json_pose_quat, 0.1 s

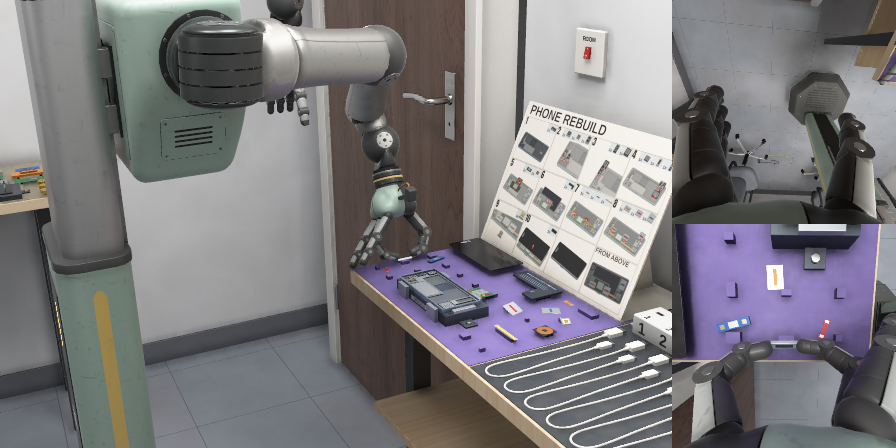R 477 23 8, -1 -43 -90, -100 -7 4, 25, tips 0 -22 129, 23 103 129, 0 21 131, -23 103 129. L 379 349 254, 0 0 -100, 0 -100 0, 126, tips 0 76 145, 23 -74 147, 0 -74 147, -23 -74 147. Base. Camera -225 -1324 632, 36 87 -34, 92 -40 -4
{"right": {"position": [0.477, 0.023, 0.008], "rotation": [0.167, 0.715, -0.663, 0.147], "gripper": 0.025, "thumb": [0.000, -0.022, 0.129], "index": [0.023, 0.103, 0.129], "middle": [0.000, 0.021, 0.131], "ring": [-0.023, 0.103, 0.129]}, "left": {"position": [0.379, 0.349, 0.254], "rotation": [0.000, 1.000, 0.000, -0.001], "gripper": 0.126, "thumb": [0.000, 0.076, 0.145], "index": [0.023, -0.074, 0.147], "middle": [0.000, -0.074, 0.147], "ring": [-0.023, -0.074, 0.147]}, "base": [0.000, 0.000, 0.000]}

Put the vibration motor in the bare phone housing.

{"right": {"position": [0.477, 0.022, 0.008], "gripper": 0.023, "thumb": [0.000, -0.023, 0.128], "index": [0.023, 0.101, 0.131], "middle": [0.000, 0.018, 0.129], "ring": [-0.023, 0.099, 0.133]}}
